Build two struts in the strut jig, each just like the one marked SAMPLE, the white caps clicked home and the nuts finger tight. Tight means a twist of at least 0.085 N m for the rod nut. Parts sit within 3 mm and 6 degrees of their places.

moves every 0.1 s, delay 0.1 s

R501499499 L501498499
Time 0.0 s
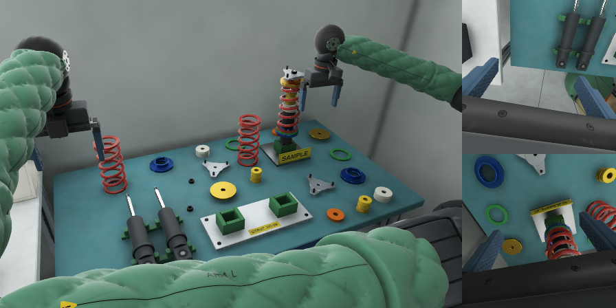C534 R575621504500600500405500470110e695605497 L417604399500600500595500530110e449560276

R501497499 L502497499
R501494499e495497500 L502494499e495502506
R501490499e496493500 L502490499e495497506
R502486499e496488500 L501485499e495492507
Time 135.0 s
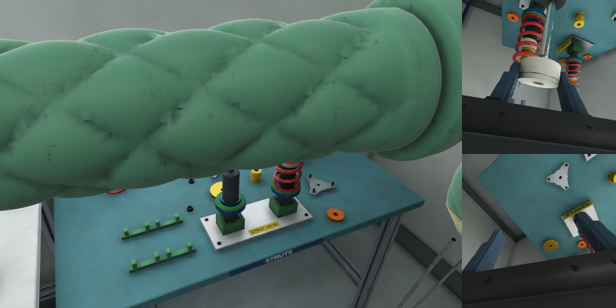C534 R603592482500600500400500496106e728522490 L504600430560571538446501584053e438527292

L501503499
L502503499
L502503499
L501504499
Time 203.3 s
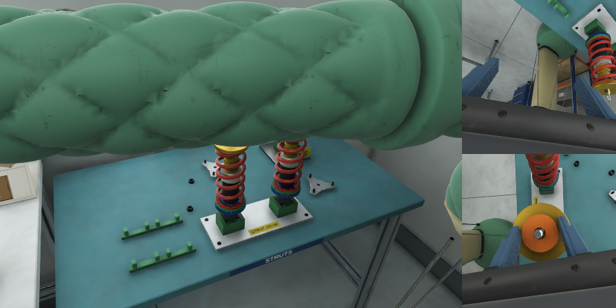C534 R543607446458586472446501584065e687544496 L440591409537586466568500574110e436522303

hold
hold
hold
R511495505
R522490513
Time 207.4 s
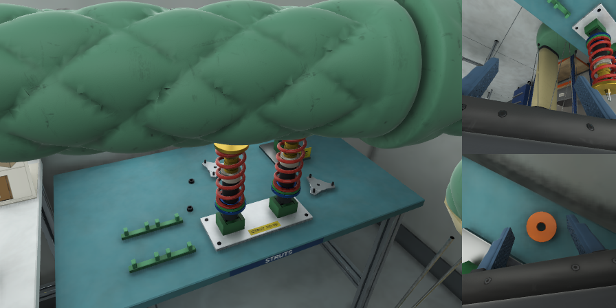C534 R556675571456587523546500589076e674575487 L440591409537586466568500574110e436522303

R496518501
R498509500
R501501499
hold
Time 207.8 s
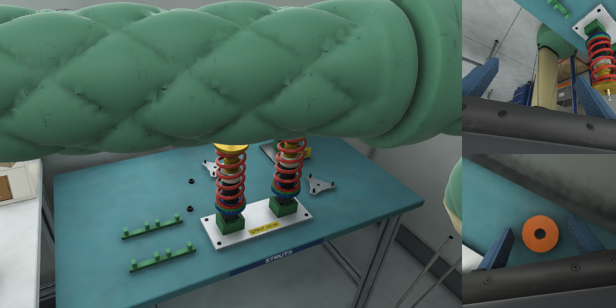C534 R555683572456587523546500589076e667580484 L440591409537586466568500574110e436522303

hold
R501498499
R501498499500500500460
R501498499500500500460
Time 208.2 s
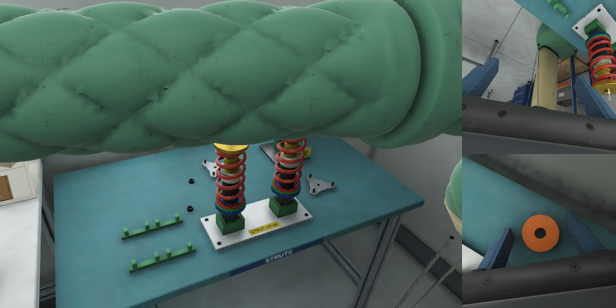C534 R555683572456587523546500589076e667581483 L440591409537586466568500574110e436522303

R501497499500500500460
R501497498500500500460
R501497498500500500490
R502498499501500500490
R501498499501500500490
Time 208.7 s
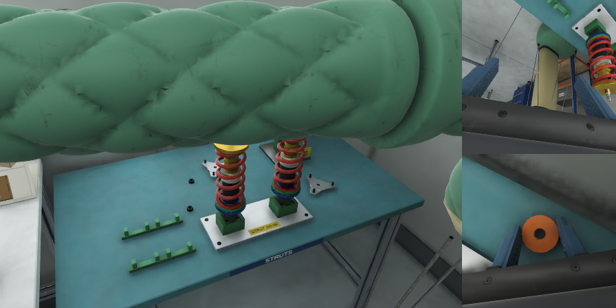C534 R555683571456587523546500589049e667581483 L440591409537586466568500574110e436522303

hold
hold
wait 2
R502485499
R502471499
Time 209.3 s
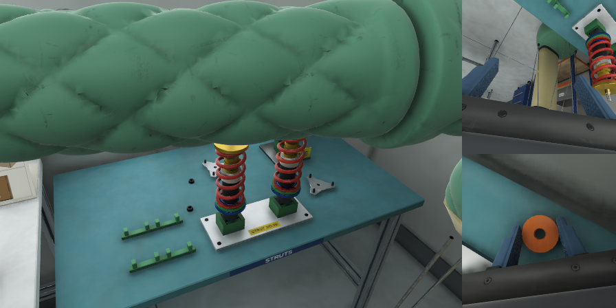C534 R554683571456587523546500589049e667581483 L440591409537586466568500574110e436522303

R505455499
R507446497
R509441496
R510442495e517470512
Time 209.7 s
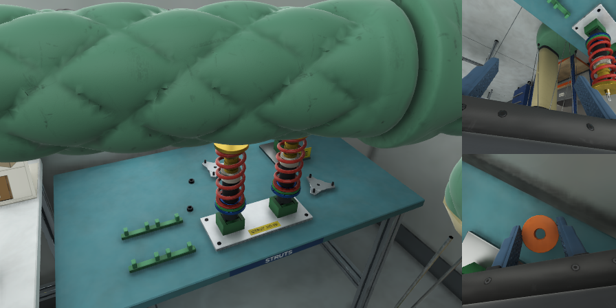C534 R556664571456586524546499589049e680568490 L440591409537586466568500574110e436522302

R511442495499500500500
R511441496
R511441496
R511441496
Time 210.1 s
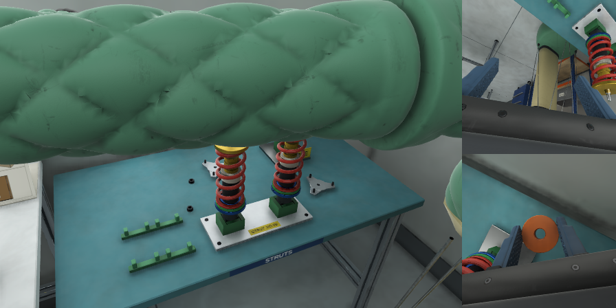C534 R560644569456587524547500588049e688557493 L440591409537586466568500574110e436522302

R511441495
R511441495
R510442494e509472503
R509443492
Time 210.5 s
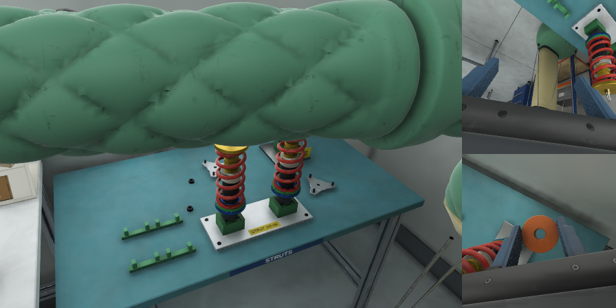C534 R564620568456587524547500589049e698544495 L440591409537586466568500574110e436522303

R506444487
R503447480
R497450471
R492456464
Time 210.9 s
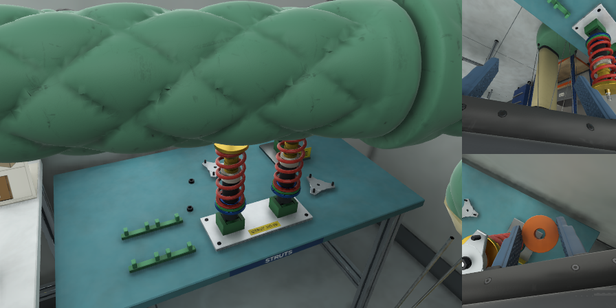C534 R566597563456587523546500589049e705532496 L440591409537586466568500574110e436522303

R487468457
R483476452e489486502
R479487449
R477493449
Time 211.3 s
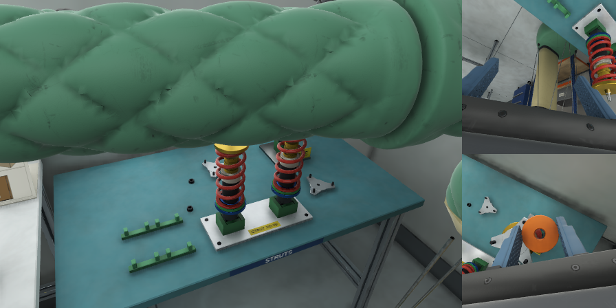C534 R560582543456587524547500588049e706522496 L440591409537586466568500574110e436523303

R475499447
R477501450
R476502449
R476502448e470502503
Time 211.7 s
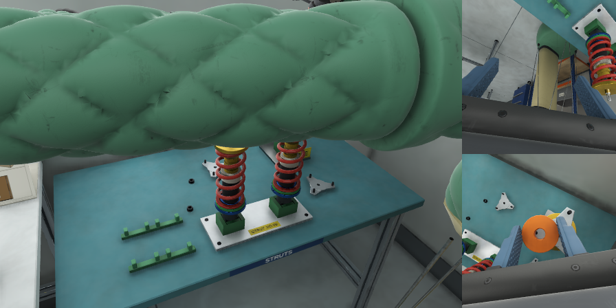C534 R550582525456587523546500589049e700522497 L440591409537586466568500574110e436523303

R476502448e469502502
R476502447e466503502
R475504447e463505501
R475501449e463504500
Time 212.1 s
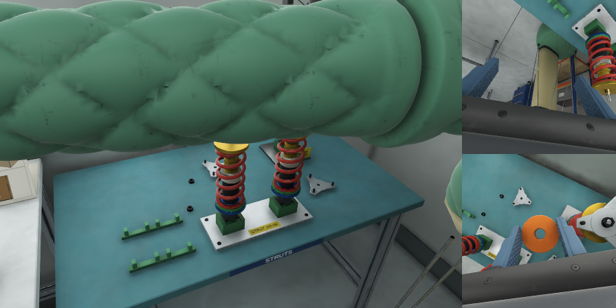C534 R539584503456587523546500589049e689522498 L440591409537586466568500574110e436522303

R476502449e462504499
R477502449e460505498
R476502449e456504496
R476502448
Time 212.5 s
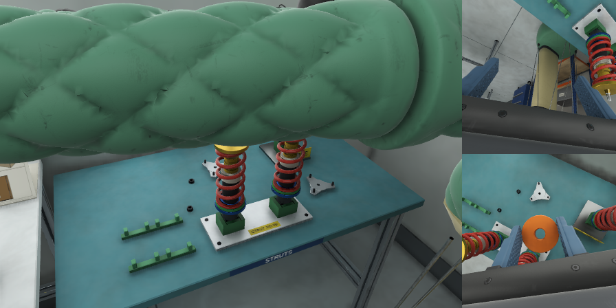C534 R528585482456587523547500589049e675522497 L440591409537586466568500574110e436522303

R476502449
R476502449
R475502447
R477502449e454507488
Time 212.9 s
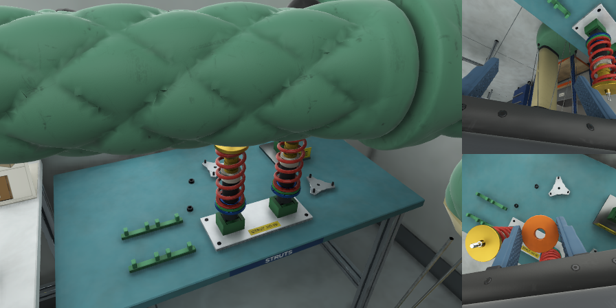C534 R517587461456587523546500589049e658524495 L440591409537586466568500574110e436522303

R477502449e453504486
R477503449e451506483
R480509456e458513484
R484514465e465516485
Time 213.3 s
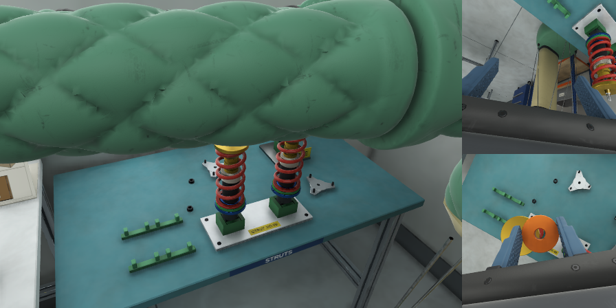C534 R506589439456587523546500589049e639525490 L440591409537586466568500574110e435522303

R492516480e478514490
R498511493
R502506499
hold
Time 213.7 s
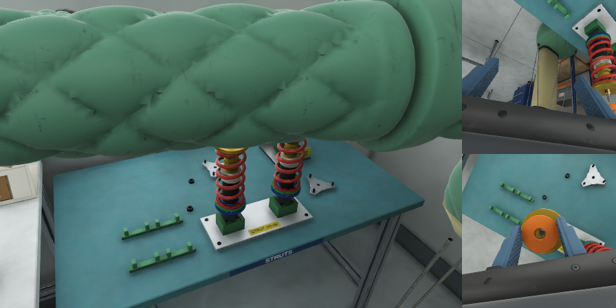C534 R501596430456587523546500589049e630530486 L440591409537586466568500574110e435522303

R502499499
hold
hold
R501498499
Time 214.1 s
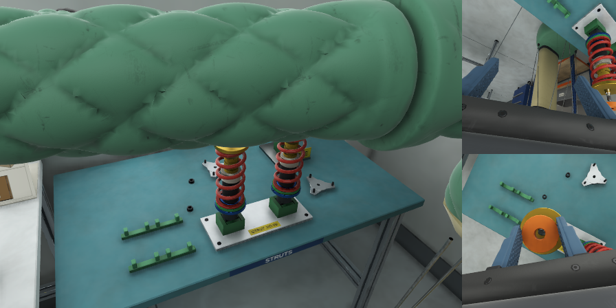C534 R501596430456587523546500589049e630530486 L440591409537586466568500574110e435522303

R501499500
R501501500500500501500
R501503500
R501504499
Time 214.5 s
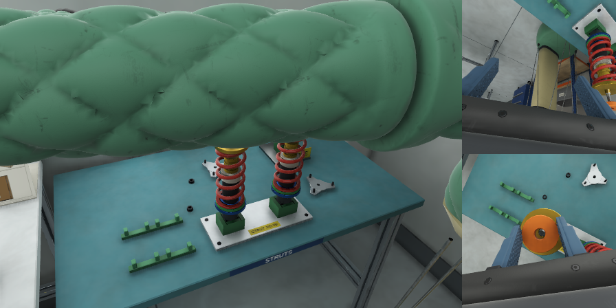C534 R501596430456587523546500589049e630530486 L440591409537586466568500574110e435522303

R501505499
R502505499
R502504499
R502504499
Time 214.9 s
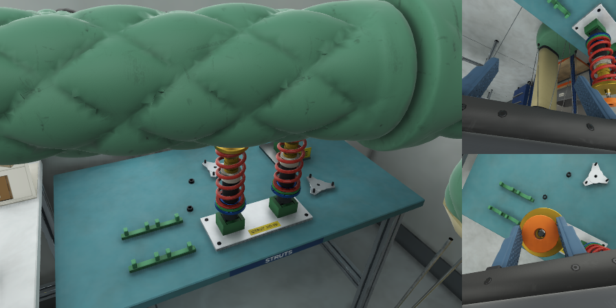C534 R501599430455586523546500589049e630532486 L440591409537586466568500574110e435522303

R501504499
R501504499
R501504499
R502504500
